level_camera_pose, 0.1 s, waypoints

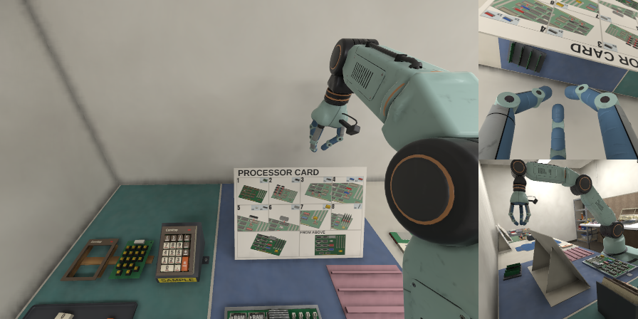R 254 285 499, -1 99 15, -96 -5 26, 22, tips 0 -19 146, 16 9 147, -17 9 147. Base. Camera 600, 0 56 83, 100 0 0
R563571375499599515404495526022t500500500i500500500m500500500 B500500500

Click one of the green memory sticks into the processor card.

R566579383501599516402498519021i499499500
